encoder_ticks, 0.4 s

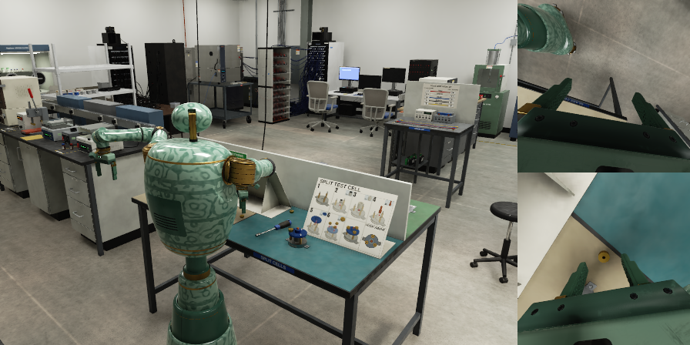R joints 81 -7 -110 57 -113 81 -92, 470 52 954, 0 -1 -100, -71 -70 1, 60. L joints 98 35 80 118 44 116 -12, 30 598 1187, 0 0 -100, 0 100 0, 110. Torso joints 462. Base. Camera -1217 -1077 1839, 81 49 -31, 52 -86 -1
2965,1974,799,2698,758,2972,1001,60,3158,2446,2955,3389,2550,3369,1909,110,462,0,0,2048

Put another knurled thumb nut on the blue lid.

2938,1965,792,2677,748,2945,1009,42,3158,2446,2955,3389,2550,3369,1909,110,462,0,0,2048
